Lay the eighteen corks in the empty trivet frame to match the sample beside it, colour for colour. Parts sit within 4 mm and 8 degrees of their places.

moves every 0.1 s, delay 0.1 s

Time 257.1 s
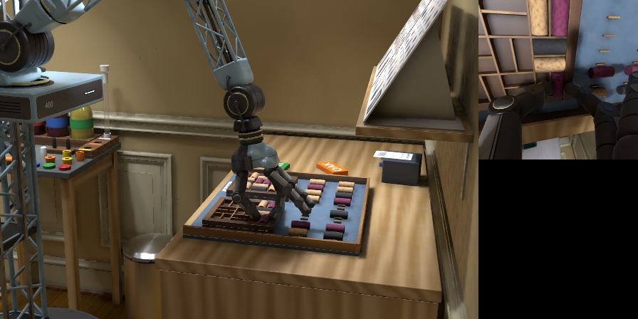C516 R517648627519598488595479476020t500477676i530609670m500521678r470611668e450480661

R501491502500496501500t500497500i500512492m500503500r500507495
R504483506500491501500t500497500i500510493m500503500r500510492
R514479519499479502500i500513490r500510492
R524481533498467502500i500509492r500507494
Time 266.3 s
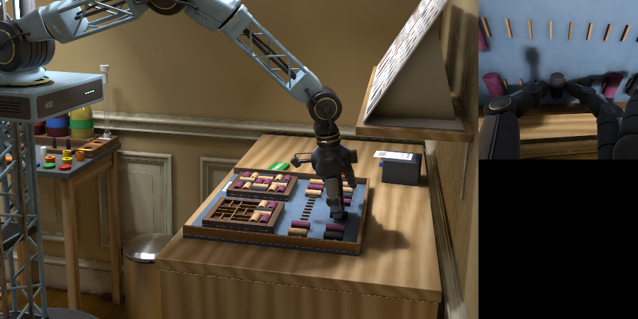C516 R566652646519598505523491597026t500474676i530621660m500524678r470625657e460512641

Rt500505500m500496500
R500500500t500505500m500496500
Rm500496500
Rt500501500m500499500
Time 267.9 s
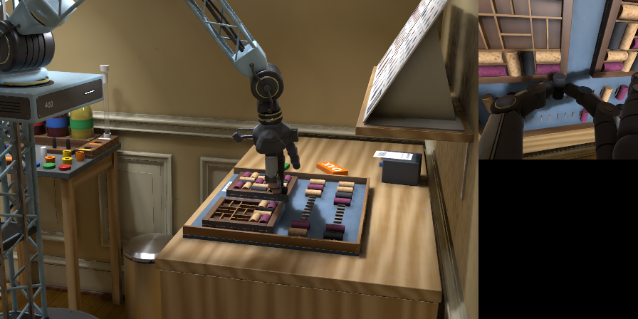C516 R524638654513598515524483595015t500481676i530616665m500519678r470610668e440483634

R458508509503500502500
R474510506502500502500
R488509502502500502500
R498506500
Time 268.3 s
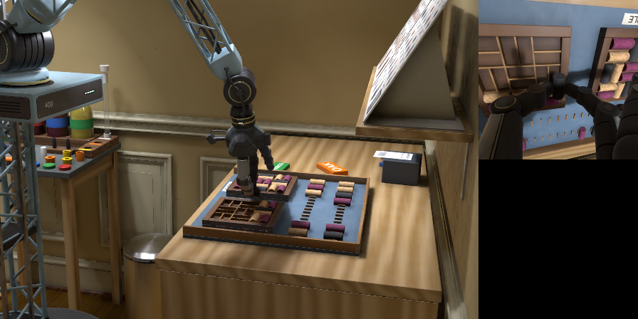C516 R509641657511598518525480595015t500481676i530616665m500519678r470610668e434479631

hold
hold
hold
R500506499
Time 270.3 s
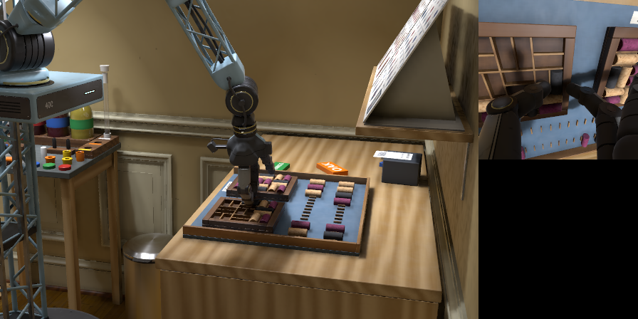C516 R511644658510598519525479595026t500475676i530619662m500524678r470621660e436482631

R542484528496499499500i500505495r500503497
R554491536495499499500i500505496r500502498
R557497537495500498500i500504496
R556499537495500497500
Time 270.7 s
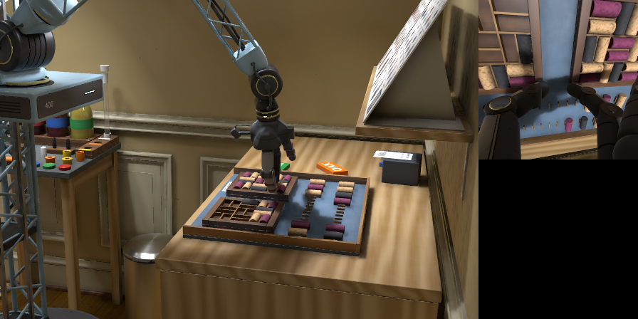C516 R528640669511598514524484596027t500474676i530621661m500524678r470624657e443482642

R555501536495500497500i500505496
R550505532496500498500
R541511527496500498500
R525513516i500501499
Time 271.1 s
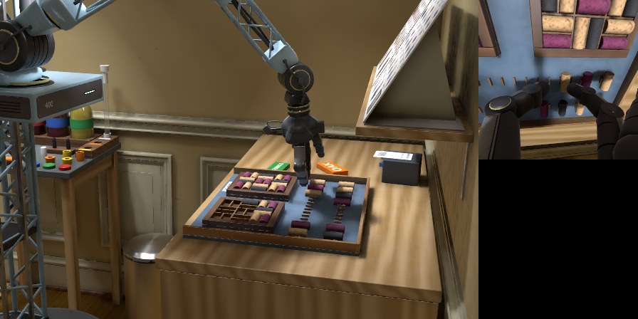C516 R551642685514599507523490597027t500474676i530625657m500524678r470624657e458493662

R511512507498500498500
R502507500
hold
hold
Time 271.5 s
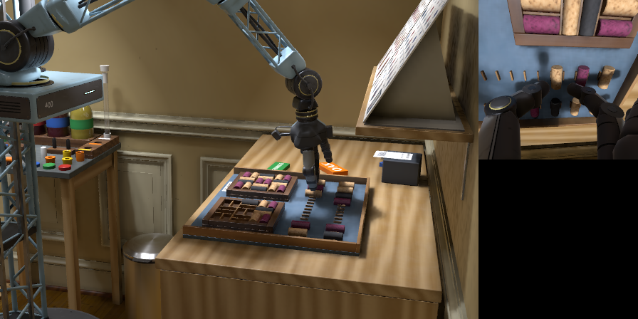C516 R554645687515599505523491597027t500474676i530625657m500524678r470624657e461496665

R499500499
hold
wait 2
R500500499
hold
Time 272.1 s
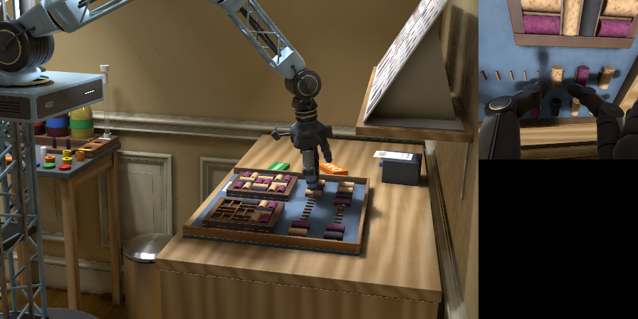C516 R554645687515599505523491597027t500474676i530625657m500524678r470624657e461496665

hold
hold
R499508501
R499515501
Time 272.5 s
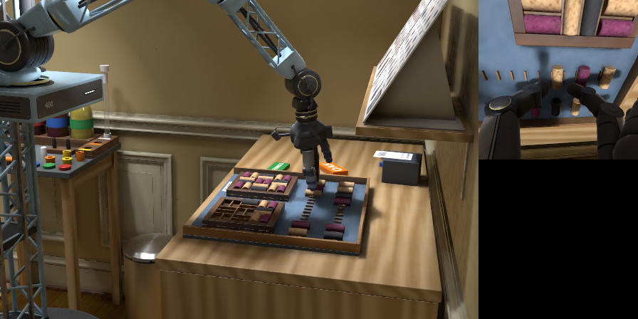C516 R554645686516599505523491597027t500474676i530625657m500524678r470624657e461496665

R499516500
R500511500
R499506500
R500503500t500503500m500498500
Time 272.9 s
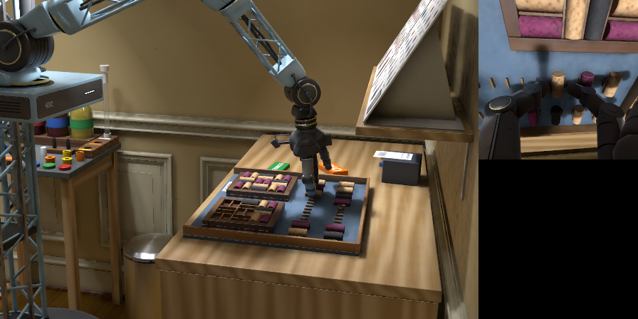C516 R553651687515599505523491597027t500474676i530625657m500524678r470624657e463499665

R500502499t500506500m500495500
hold
Rt500506500m500495500
Rt500501500m500499500
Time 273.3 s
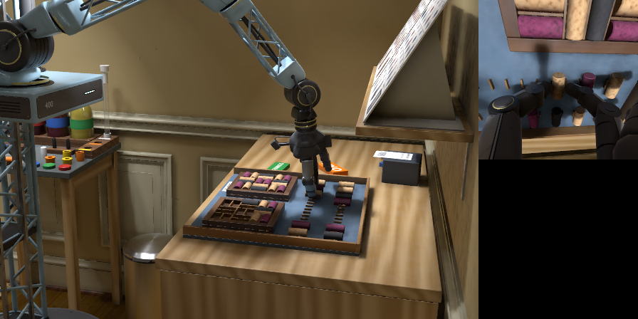C516 R553652686515599505523491597018t500478676i530625657m500520678r470624657e463500665

Rt500504499i500496503m500495499r500497503
Ri500494505r500494505
R499499500i500493506r500493506
R499490500t500504499i500493506r500493506
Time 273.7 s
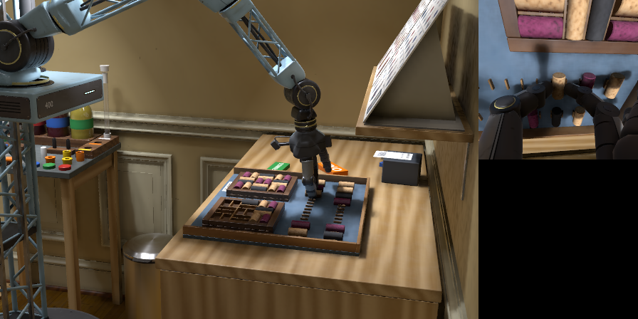C516 R553652686515599505523491597015t500480676i530621660m500519678r470621660e463500665

R496480497501500501500i500492506m500495499r500493505
R486469489502500502500i500495503r500495503
R474467480504500503500i500497502m500495498r500498501
R461476471505499503500i500498501r500498502
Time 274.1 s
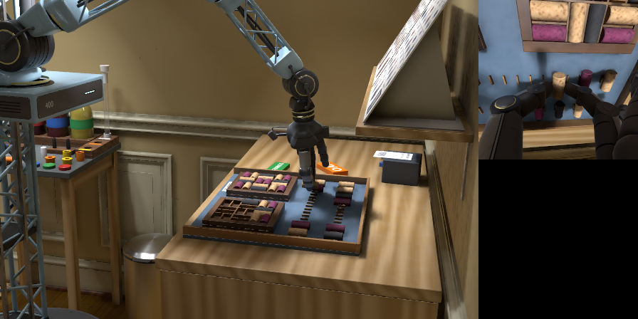C516 R550643684514599507523490597015t500481676i530612666m500519678r470613666e459494662

R452490464505500503500
R448499460505500504500
R447501461505500504500i500499501r500501499
R448501461505500504500
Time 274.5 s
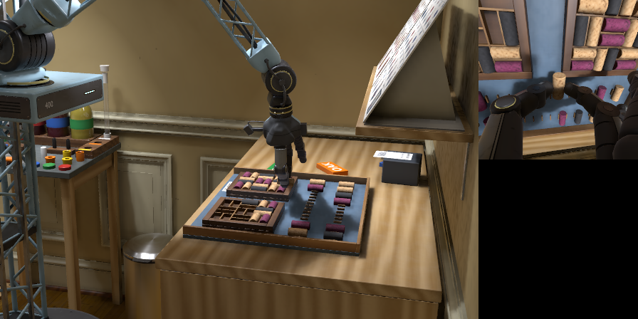C516 R530638669510599513524485596015t500480676i530611667m500519678r470612668e447484647

R450501463504500504500
R457504468504500504500r500499500
R466508475504500503500
R479511484r500497502
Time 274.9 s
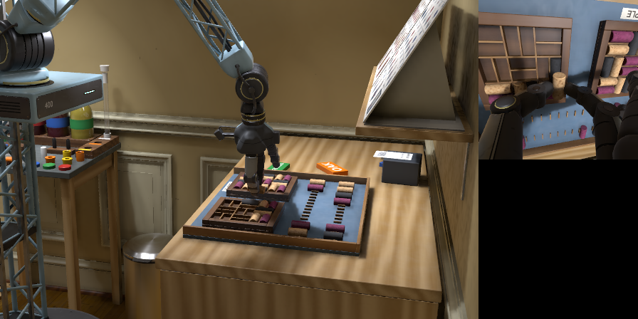C516 R511639655506598519525480595015t500480676i530610668m500519678r470612667e435481631

R491509493501500502500
R498505499
R500502500
hold
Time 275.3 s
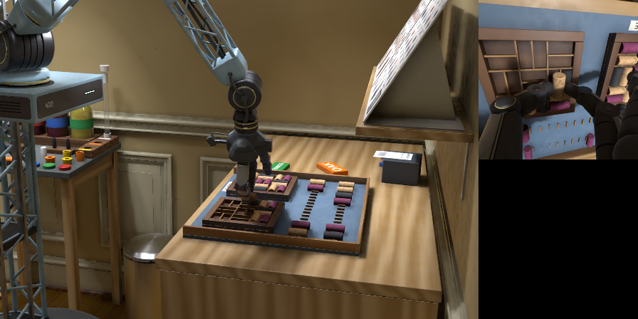C516 R507642652504598521525479595015t500480676i530610668m500519678r470610668e433483626

hold
hold
R500500500
hold
R500500501
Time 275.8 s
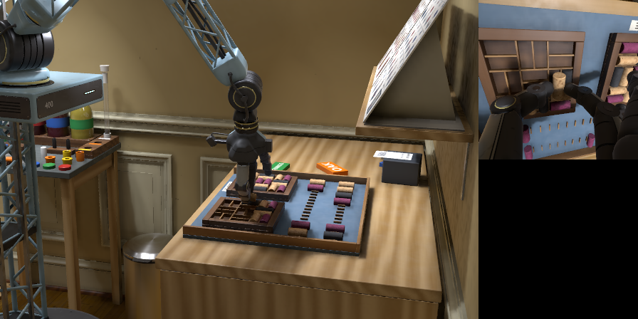C516 R507642651504598521525479595015t500480676i530610668m500519678r470610668e433483626

hold
hold
hold
R501505499500501500500
R503510498
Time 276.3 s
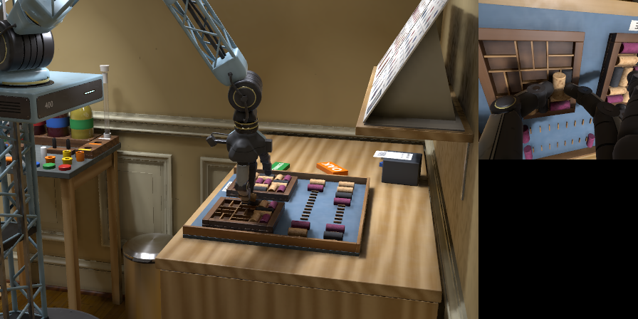C516 R507643652504598521525479595015t500480676i530610668m500519678r470610668e433483626

R503511498
R501507499t500503499m500496499
R500503500t500501500m500499500
R501501500t500499500m500501500
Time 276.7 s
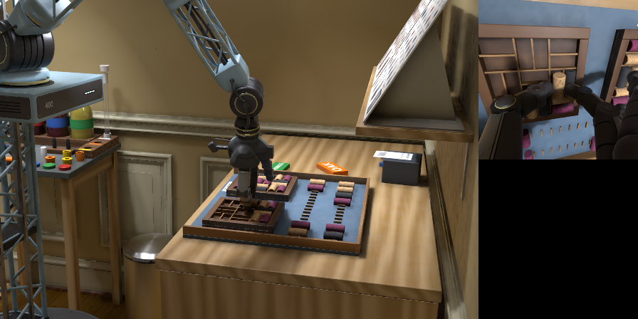C516 R508646651504598521526479594015t500480676i530610668m500519678r470610668e435486626

hold
Rt500499500m500501500
Rt500498500m500501500
Rt500497500m500503500
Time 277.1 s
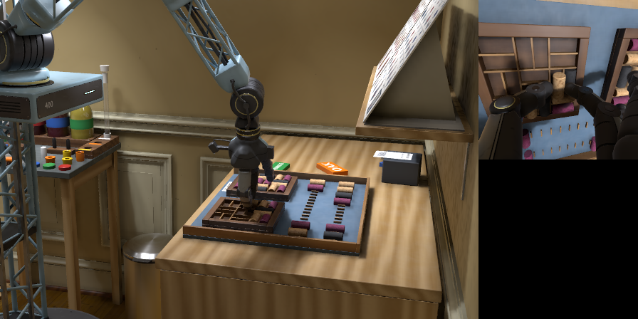C516 R509647651504598520526479594018t500479676i530610668m500520678r470610668e436486626

Rt500496500i500503498r500503498
Ri500508494m500501500r500509494
Ri500508494
hold
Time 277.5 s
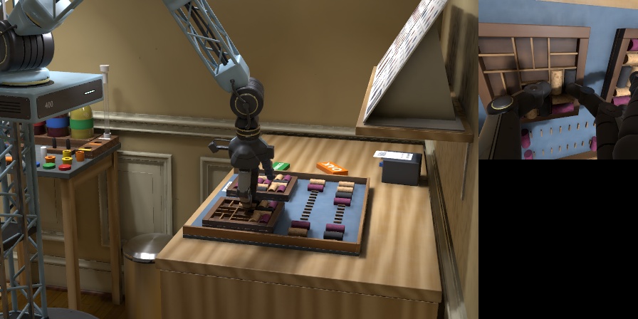C516 R509646651504598520526479594023t500476676i530615665m500522678r470616664e436486626

Ri500503498
Rr500501499
Rt500499500r500501499
Rt500499499r500500499
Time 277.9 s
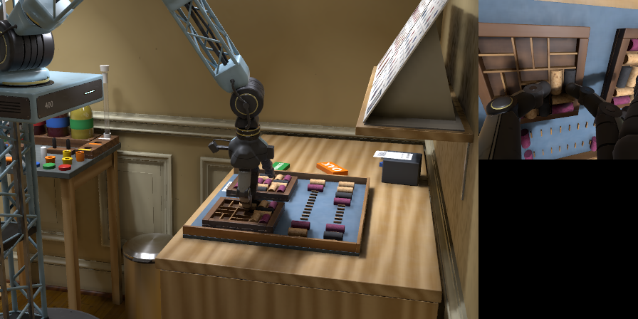C516 R509646651504598520526479594023t500476676i530620661m500522678r470619662e436486626

R501499500t500498499m500501500r500501499
R503490501t500497500i500502498m500502500r500503498
R509481503499500500500t500498500i500504497r500507494
R527479508498500498500i500504496r500508493
